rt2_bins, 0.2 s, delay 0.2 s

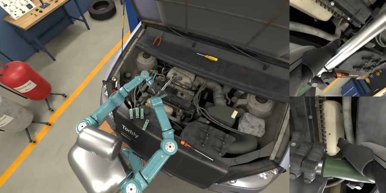R 635 104 1031, 49 82 -30, -17 -25 -95, 0, tips 55 100 78, 21 41 81, 2 32 67. L 680 11 1078, -1 -98 18, 8 18 98, 0, tips 62 -98 78, 21 -36 67, 4 -39 64. Base. Camera 247 -279 2006, 30 37 -88, 70 -71 -7

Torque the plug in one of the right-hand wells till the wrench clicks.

0 129 135 124 115 123 116 255 128 128 128 128 128 128 128 128 128 124 124 126 128 125 135 255 128 128 128 128 128 128 128 128 128 128 128 128
